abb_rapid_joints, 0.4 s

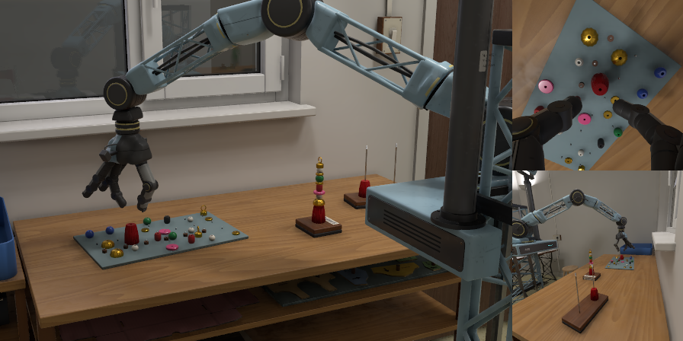R joints -37 58 10 62 -10 60 11, 702 580 121, 0 0 -100, 81 59 0, 40, tips 0 -33 176, 30 122 159, 0 30 178, -30 123 158. Torso joints 485. Base. Camera -875 940 629, 88 -39 -26, -41 -91 0
MoveAbsJ [-36.9,58.3,10.3,62.3,-9.9,60.4,11.1], vmax, fine, tool0;
g_MoveTo 39.9;
Set_thumb [0.0,-32.8,176.0];
Set_index [30.3,122.4,159.1];
Set_middle [0.0,30.4,178.0];
Set_ring [-30.3,123.3,158.3];
Set_torso [484.6];
Set_base [0.0,0.0,0.0];

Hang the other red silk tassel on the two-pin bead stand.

MoveAbsJ [-37.1,58.9,10.2,62.1,-9.9,59.5,11.2], vmax, fine, tool0;
g_MoveTo 40.5;
Set_thumb [0.0,-33.0,175.9];
Set_index [30.3,125.6,155.9];
Set_middle [0.0,30.9,177.9];
Set_ring [-30.3,125.0,156.7];
